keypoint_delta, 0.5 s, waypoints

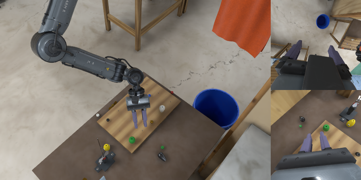R 24 965 458, 12 71 -70, -99 1 -17, 29. L 631 449 936, 0 100 0, -68 0 -74, 94. Base. Camera 1040, 0 84 55, 100 0 0

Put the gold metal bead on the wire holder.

R578515538449500484448499513 L500500500 B500500500
